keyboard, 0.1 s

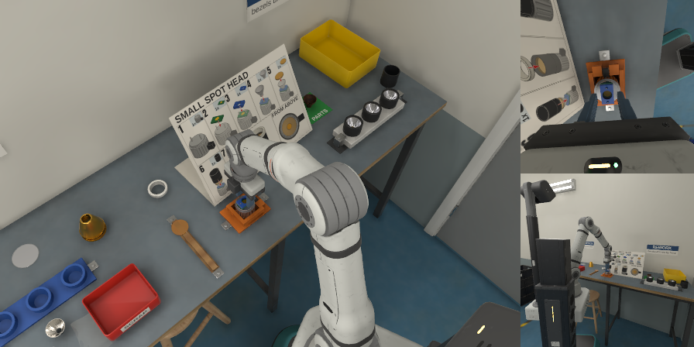R -35 1039 631, -1 100 0, 66 1 -76, 36. Base. Camera 1120, 1 83 56, 100 -1 0

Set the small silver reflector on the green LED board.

> a14 r14 s11 q2 z24
